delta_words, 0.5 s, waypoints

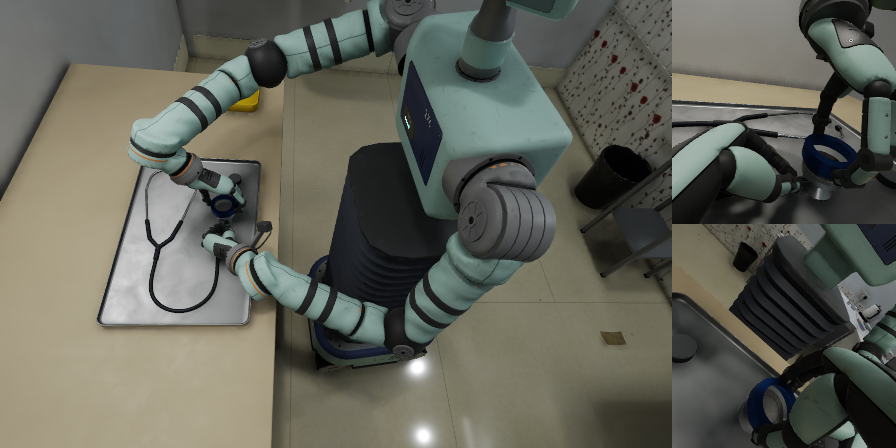R -153 705 486, 0 100 0, 100 0 -9, 46, tips 13 10 105, 18 69 105, 3 69 105. L -151 741 449, -4 55 84, 100 0 5, 0, tips 13 -35 105, 14 -47 106, 5 -38 52. Base. Camera 1561, 11 83 54, 99 -13 0

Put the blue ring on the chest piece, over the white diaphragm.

R right 1 down 8 near 1 ccw 1 close 15t501522496i499486498m501493499 L right 0 tipaway 0t507459471i511543468m500501501 B500500500
